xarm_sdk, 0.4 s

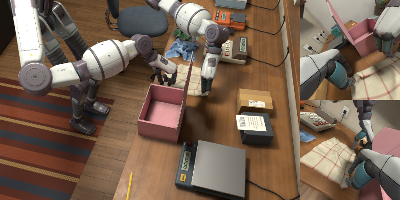R 676 -131 798, -1 0 -100, 98 19 -1, 5, tips 21 40 153, 24 76 155, 9 54 93. L 856 -89 805, 0 0 -100, -28 96 0, 8, tips 21 -38 154, 24 -78 155, 9 -55 92. Base. Camera 1005 -1024 1743, -28 60 -75, 91 42 0
right.set_servo_cartesian([675.9, -130.6, 798.4, -179.6, 0.1, 100.9])
right.set_gripper_position(33)
right.move_thumb(21.3, 40.1, 153.1)
right.move_index(23.7, 76.2, 154.8)
right.move_middle(8.7, 54.1, 92.6)
left.set_servo_cartesian([856.4, -89.2, 804.7, -179.9, 0.1, -163.9])
left.set_gripper_position(56)
left.move_thumb(21.3, -38.1, 153.6)
left.move_index(23.6, -77.9, 155.3)
left.move_middle(8.6, -54.8, 92.0)
base.move(0.0, 0.0, 0.0)

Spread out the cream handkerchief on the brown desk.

right.set_servo_cartesian([674.0, -127.7, 818.2, -179.6, 0.2, 100.9])
right.set_gripper_position(192)
right.move_thumb(21.3, 24.9, 153.2)
right.move_index(22.1, 90.9, 154.9)
right.move_middle(8.7, 54.1, 92.8)
left.set_servo_cartesian([858.0, -87.7, 825.5, -179.8, 0.0, -163.9])
left.set_gripper_position(195)
left.move_thumb(21.3, -25.3, 153.5)
left.move_index(21.7, -90.8, 155.0)
left.move_middle(8.6, -54.9, 92.2)
base.move(0.0, -0.1, 0.0)
